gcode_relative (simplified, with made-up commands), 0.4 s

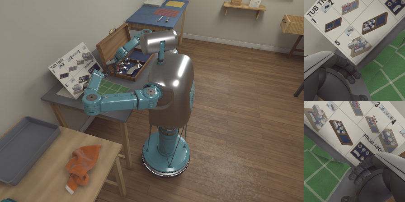R 547 -148 933, 0 0 -100, 100 -8 0, 35, tips 15 22 124, 23 72 125, 6 72 125. L 567 137 931, -1 0 -100, -100 8 1, 35, tips 15 -22 124, 24 -72 125, 7 -72 125. Base. Camera -146 954 1824, 22 -69 -69, -95 -31 1

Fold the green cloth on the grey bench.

T1 G91 G1 X-7.9 Y18.7 Z-67.6 A-0.1 B0.1 C-4.1 S35.8
T2 G91 G1 X13.7 Y-1.0 Z-67.3 A0.0 B-0.3 C-4.2 S36.4
